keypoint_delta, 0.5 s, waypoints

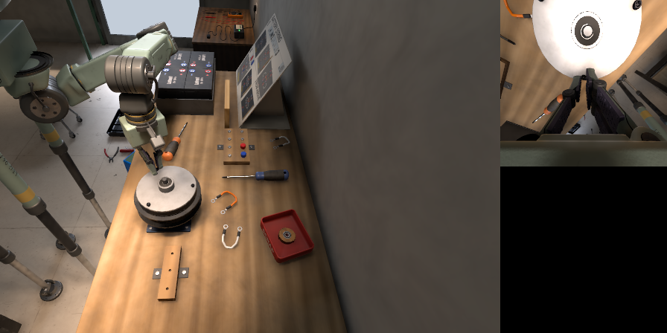R -210 518 478, 0 100 0, -80 0 -60, 8. Camera 636, 5 73 68, 100 -7 0

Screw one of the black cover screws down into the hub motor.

R507500499498500471503500530
